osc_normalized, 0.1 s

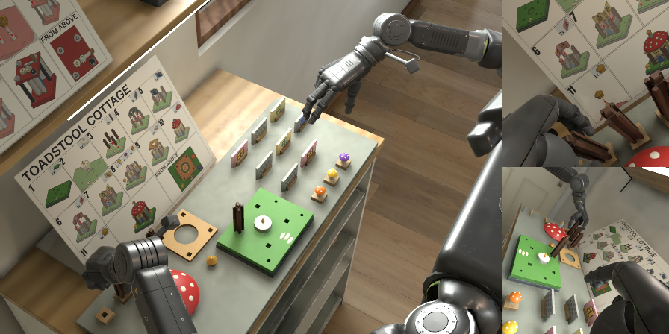R 431 -249 1036, 13 28 -95, 40 86 31, 96, tips 15 -12 123, 24 105 124, 6 106 125, -10 40 66, -21 39 60. L 605 293 928, 1 0 -100, -100 0 -1, 30, tips 15 -24 124, 23 -69 126, 6 -69 125, -10 -40 66, -22 -39 60. Base. Camera 41 686 2014, 35 -55 -76, -84 -54 0

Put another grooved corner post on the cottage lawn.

[0.000, 0.000, 0.000, 0.000, 0.000, 0.000, -1.00, 0.000, 0.000, 0.000, 0.000, 0.000, 0.000, 0.000, 0.000, 0.000, 0.000, 0.000, 0.000, 0.000, 0.000, 0.000, 0.000, 0.000, 0.000, 0.000, 0.000, 0.000, 0.58, 0.000, -0.010, 0.000, 0.000, 0.009, 0.000, 0.000, 0.010, 0.000, 0.000, 0.000, 0.000, 0.000, 0.000, 0.000, 0.000, 0.000, 0.000]
